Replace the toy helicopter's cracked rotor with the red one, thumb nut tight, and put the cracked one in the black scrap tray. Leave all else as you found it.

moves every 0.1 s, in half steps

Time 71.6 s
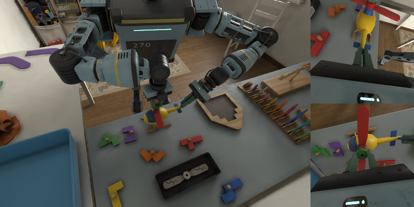C551 R505641358499600500594501533029e428586358 L538653371429564472463500593006e636597431

R500500500499608498500
R502500499499608498500
R503500501498608497500
R503500501498608497500
R503500501498610497500e500500500
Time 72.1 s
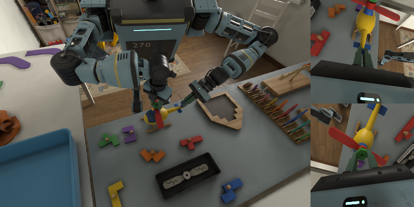C551 R505641358499600501579501438029e428588358 L538653371429564472463500593006e637597431

R502500499496610498500
R502500499496608498500
R502500499496608498500
R503500498496608498500
R503500498496608498500
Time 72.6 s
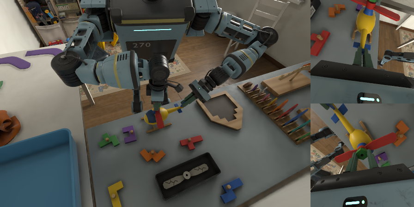C551 R505641358499600502490501401029e428589358 L538653371429564472463500593006e637597431

R503500498494610499500
R501500497494610499500
R501500497496608500500
R501500497497608499500e500500500
R501500497497608499500
